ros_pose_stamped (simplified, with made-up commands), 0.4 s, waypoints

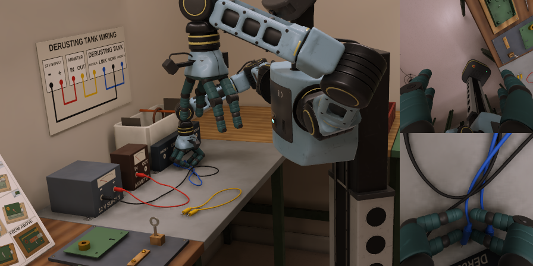R 326 -540 -7, 1 0 -100, 92 39 0, 9, tips 19 -12 109, 19 13 109, -19 13 109, -19 -14 109. L 362 359 408, 0 0 -100, 43 -90 0, 112, tips 19 66 131, 19 -66 131, -19 -66 131, -19 66 131. Base. Camera 506 1359 664, -12 -96 -27, -99 14 -7
right_pose: {position: {x: 0.3261, y: -0.5401, z: -0.0074}, orientation: {x: 0.553, y: 0.833, z: 0.000, w: 0.004}}
right_gripper: {position: 0.0090}
right_thumb: {thumb_x: 0.0186, thumb_y: -0.0124, thumb_z: 0.1089}
right_index: {index_x: 0.0186, index_y: 0.0128, index_z: 0.1089}
right_middle: {middle_x: -0.0186, middle_y: 0.0133, middle_z: 0.1086}
right_ring: {ring_x: -0.0186, ring_y: -0.0136, ring_z: 0.1091}
left_pose: {position: {x: 0.3618, y: 0.3594, z: 0.4079}, orientation: {x: -0.976, y: -0.219, z: 0.001, w: 0.002}}
left_gripper: {position: 0.1117}
left_thumb: {thumb_x: 0.0186, thumb_y: 0.0661, thumb_z: 0.1310}
left_index: {index_x: 0.0186, index_y: -0.0661, index_z: 0.1310}
left_middle: {middle_x: -0.0186, middle_y: -0.0661, middle_z: 0.1310}
left_ring: {ring_x: -0.0186, ring_y: 0.0661, ring_z: 0.1310}
base: {forward: 0.0000, left: 0.0000, turn_left: 0.000}

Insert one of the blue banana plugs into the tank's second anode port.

right_pose: {position: {x: 0.3263, y: -0.5398, z: -0.0089}, orientation: {x: 0.553, y: 0.833, z: -0.001, w: 0.002}}
right_gripper: {position: 0.0000}
right_thumb: {thumb_x: 0.0186, thumb_y: -0.0040, thumb_z: 0.1089}
right_index: {index_x: 0.0186, index_y: 0.0048, index_z: 0.1089}
right_middle: {middle_x: -0.0186, middle_y: 0.0143, middle_z: 0.1087}
right_ring: {ring_x: -0.0186, ring_y: -0.0146, ring_z: 0.1091}
left_pose: {position: {x: 0.3621, y: 0.3592, z: 0.4080}, orientation: {x: -0.976, y: -0.219, z: 0.001, w: 0.001}}
